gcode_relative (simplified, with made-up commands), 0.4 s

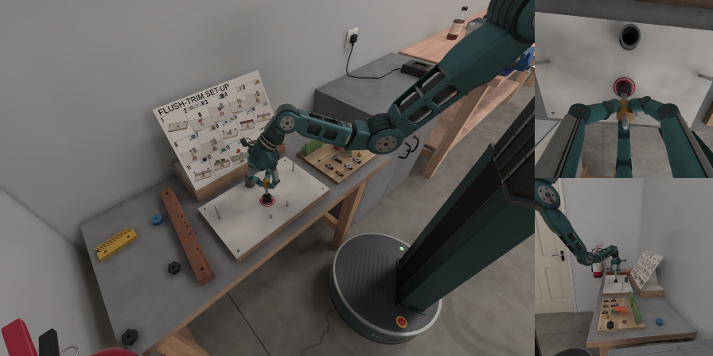R 565 158 110, 0 0 -100, -82 -57 0, 16, tips 0 -14 152, 14 8 151, -16 9 151. Base. Camera 340 663 709, 27 -63 -72, -94 -35 -5

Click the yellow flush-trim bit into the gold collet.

G91 G1 X0.8 Y-0.2 Z-9.6 A-0.4 B1.4 C0.0 S1.2
